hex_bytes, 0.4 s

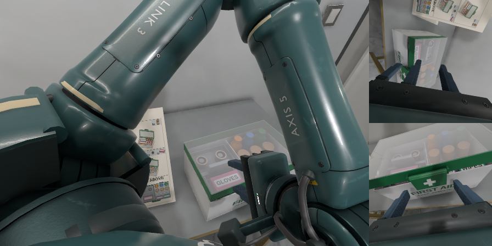R 219 438 221, -29 58 76, 94 0 35, 100. L 105 314 196, -19 69 70, -18 -72 67, 42. Base. Head 48 41. Camera 563, 0 66 75, 100 0 0

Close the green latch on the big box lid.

7E280590E80A83E7FE16E8008008008008008009EA800800800800800
